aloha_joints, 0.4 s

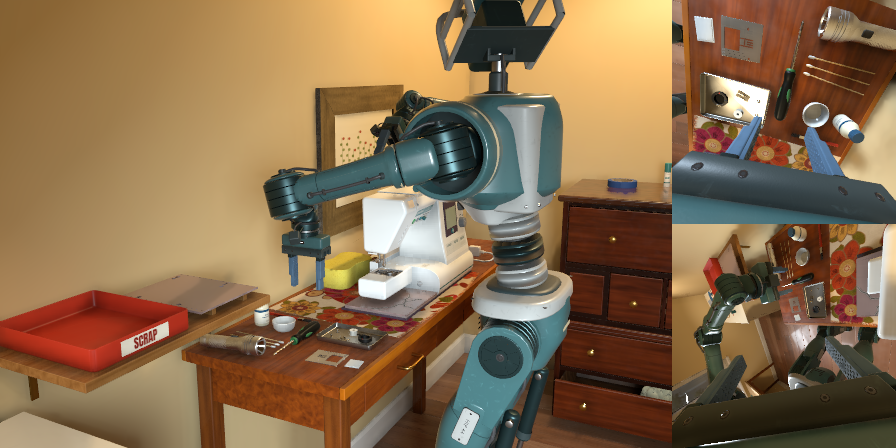R joints 91 74 -79 123 -53 66 -135, 360 -164 1159, -1 71 -71, 0 -71 -71, 110. L joints 73 20 -93 85 75 -80 159, 470 48 895, 0 -1 -100, 100 3 0, 60. Torso joints 471. Base. Camera -393 1389 1382, 49 -85 -21, -87 -50 -2
[1.281, 0.340, -1.625, 1.479, 1.310, -1.390, 2.774, 0.54, 1.593, 1.292, -1.381, 2.143, -0.918, 1.159, -2.348, 1.00, 0.471, 0.000, 0.000, 0.000]

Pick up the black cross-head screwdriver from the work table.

[1.172, 0.338, -1.687, 1.370, 1.241, -1.258, 2.702, 0.35, 1.591, 1.293, -1.382, 2.144, -0.919, 1.157, -2.350, 1.00, 0.472, 0.000, 0.000, 0.000]
